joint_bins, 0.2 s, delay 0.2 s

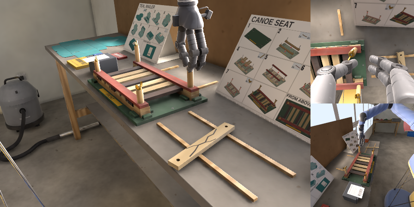R joints 127 38 -128 106 -69 23 -110, 758 -268 974, 0 0 -100, -13 -99 0, 31, tips 0 -25 175, 15 29 178, -15 28 178. Torso joints 593. Base. Camera 256 -957 1244, 42 80 -43, 86 -50 -8

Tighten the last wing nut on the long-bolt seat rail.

127 123 126 121 130 130 103 61 128 125 129 128 128 128 128 128 128 128 128 128 128
